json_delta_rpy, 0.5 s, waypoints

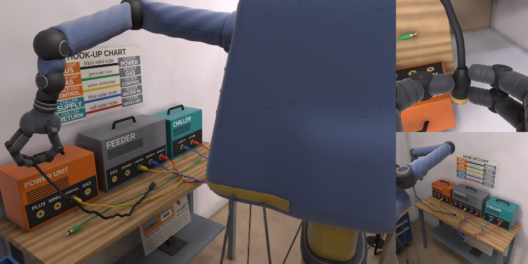R 724 163 336, 33 14 -93, 35 90 26, 15, tips 0 -20 159, 15 16 161, -15 18 160. Base. Camera -77 784 719, 36 -88 -31, -93 -38 -1

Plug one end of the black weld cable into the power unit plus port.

{"arm": {"position": {"x": 37.1, "y": -58.3, "z": -177.5}, "rotation": {"roll": 0.4, "pitch": -4.2, "yaw": 5.4}, "grip": 0.00, "thumb": {"thumb_x": 0.0, "thumb_y": 14.7, "thumb_z": -8.3}, "index": {"index_x": 0.0, "index_y": -13.0, "index_z": -7.0}, "middle": {"middle_x": 0.0, "middle_y": -14.0, "middle_z": -7.0}}, "base": {"forward": -0.1, "left": 0.0, "turn_left": 0.0}}
